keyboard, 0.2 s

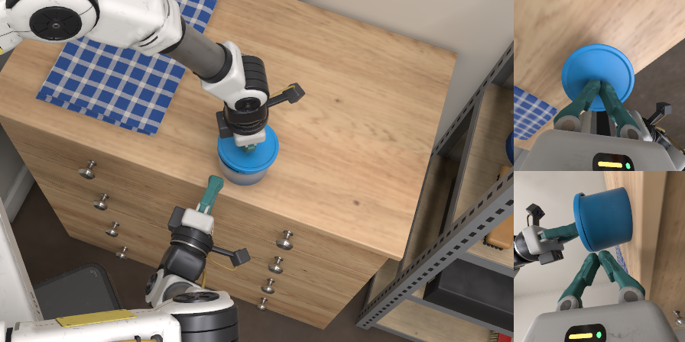R 2 1023 419, 33 -1 94, 0 100 1, 0. L 54 991 485, 8 100 2, 21 0 -98, 0. Camera 1078, 6 91 40, 100 -7 0

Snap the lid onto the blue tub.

R> d4 f8 w13
